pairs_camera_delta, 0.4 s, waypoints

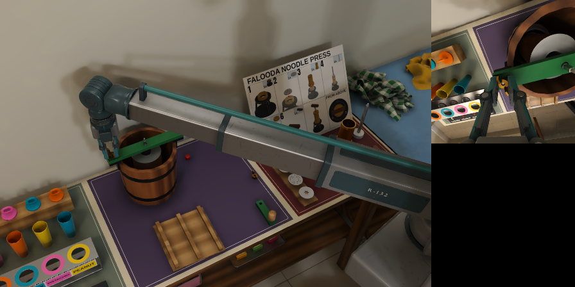R -309 25 1354, -1 68 73, 97 -17 18, 16. Base. Camera 1234, 1 -68 -73

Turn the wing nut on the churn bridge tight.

position x=+0 y=+0 z=-1 rotation rx=+0.0 ry=+0.5 rz=+0.6 grip=+16 | base forward=+0 left=+0 turn_left=+0.0
